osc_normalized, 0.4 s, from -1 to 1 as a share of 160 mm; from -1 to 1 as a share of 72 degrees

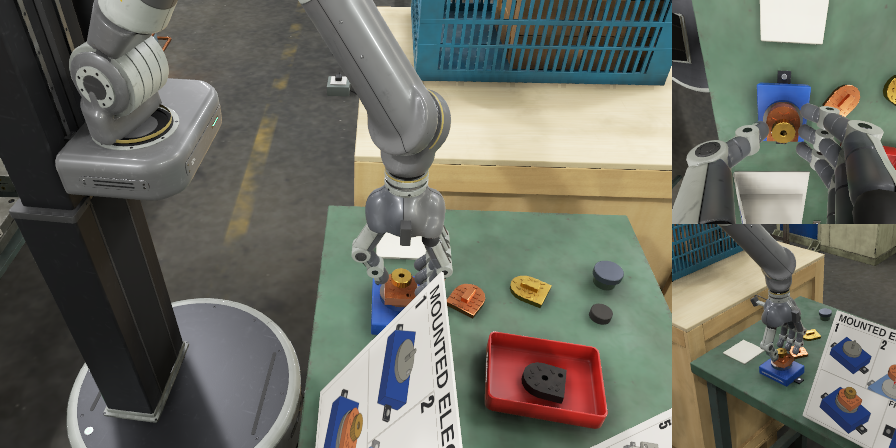R 535 -163 909, 3 0 -100, 100 7 3, 39, tips 0 -33 176, 30 30 178, 0 30 178, -30 30 178. Base. Camera 535 -818 1586, -12 74 -66, 99 14 -2

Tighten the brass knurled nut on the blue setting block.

[-0.001, 0.005, -0.001, -0.001, -0.003, 0.657, 0.48, 0.000, 0.000, 0.000, 0.000, 0.000, 0.000, 0.000, 0.000, 0.000, 0.000, 0.000, 0.000, 0.000, 0.000, 0.000]
